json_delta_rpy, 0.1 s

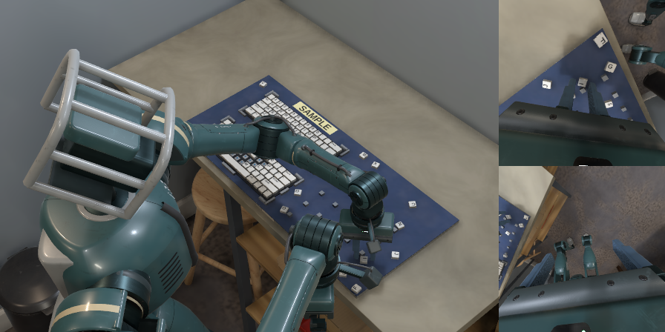R 390 -146 289, 0 0 -100, 0 -100 0, 110. L 495 167 38, 0 0 -100, -99 13 0, 24. Base. Camera 385 -846 1395, -8 68 -72, 100 4 -7

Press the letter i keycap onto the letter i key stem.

{"left": {"position": {"x": -0.8, "y": 0.4, "z": -2.2}}}
